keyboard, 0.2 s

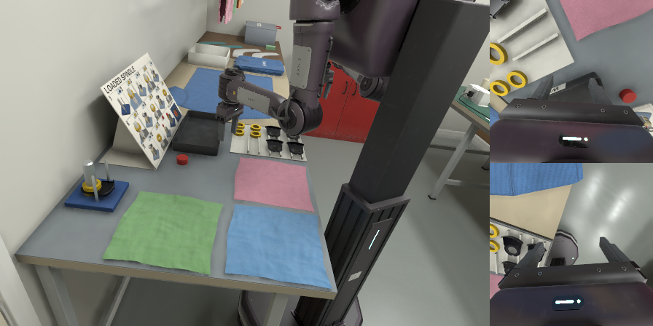R 377 459 1311, 0 100 0, 91 0 42, 110. L 2 534 1003, 0 100 0, -54 0 -84, 70. Base. Camera 606, 7 55 84, 99 -12 0

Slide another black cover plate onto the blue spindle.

L> d27 f1 w3 e8
